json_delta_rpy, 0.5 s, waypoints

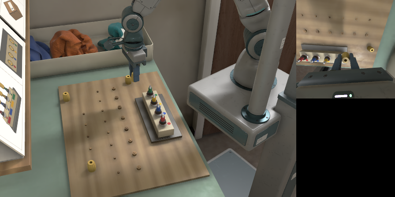R 320 343 132, -1 0 -100, 98 -22 -1, 24. Base. Camera -543 916 867, 63 -46 -63, -59 -81 0

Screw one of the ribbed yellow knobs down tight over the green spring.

{"arm": {"position": {"x": -44.7, "y": -36.8, "z": -2.4}, "rotation": {"roll": -0.3, "pitch": 0.2, "yaw": -0.3}, "grip": 0.16}, "base": {"forward": 0.1, "left": 0.0, "turn_left": 0.0}}
